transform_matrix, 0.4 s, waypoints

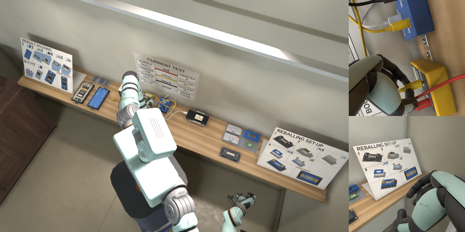R 344 -325 264, 39 57 -72, 86 -51 5, 14, tips 14 21 90, 14 58 92, 6 36 63. L 237 542 53, -6 84 -54, -99 -12 -8, 1, tips 13 -29 90, 15 -47 92, 6 -38 53. Base. Camera -114 -357 1592, 26 39 -88, 85 -53 1
right matrix: 0.340 0.857 0.387 0.344 0.640 -0.512 0.573 -0.325 0.689 0.053 -0.723 0.264; gripper: 0.014; thumb: 0.014 0.021 0.090; index: 0.014 0.058 0.092; middle: 0.006 0.036 0.063
left matrix: 0.131 -0.990 -0.057 0.237 -0.530 -0.119 0.840 0.542 -0.838 -0.080 -0.540 0.053; gripper: 0.001; thumb: 0.013 -0.029 0.090; index: 0.015 -0.047 0.092; middle: 0.006 -0.038 0.053
base: 0.000 0.000 0.000

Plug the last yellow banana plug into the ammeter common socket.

right matrix: 0.340 0.857 0.387 0.345 0.641 -0.512 0.572 -0.326 0.689 0.054 -0.723 0.264
left matrix: 0.130 -0.990 -0.058 0.235 -0.531 -0.119 0.839 0.541 -0.837 -0.078 -0.541 0.041; gripper: 0.000; thumb: 0.018 -0.051 0.076; index: 0.020 -0.026 0.076
base: 0.000 0.000 -0.001
